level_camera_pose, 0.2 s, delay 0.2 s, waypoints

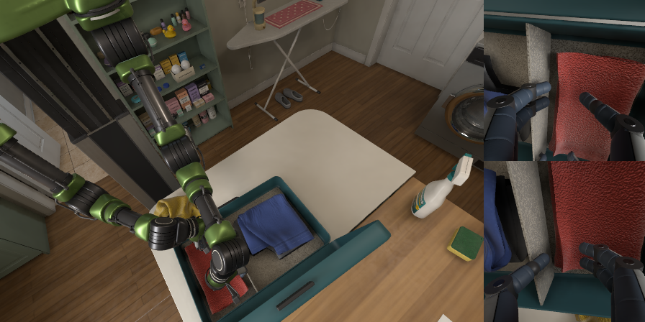R -217 827 262, 16 99 5, -85 16 -50, 40, tips 0 -29 145, 12 28 147, -12 28 147. L -141 825 131, 13 99 11, -85 17 -51, 40, tips 0 29 145, 12 -27 147, -12 -28 146. Base. Camera 895, -11 81 58, 99 13 0
R446707315516599505415516450040t500500500i500500500m500500500 L465706283513599511415517449040t500500500i500500500m500500500 B500500500

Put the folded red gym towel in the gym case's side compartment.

R448698318510599502415510448041t500498501 L467698285506600508415509448045t500501500i500493501m500497500
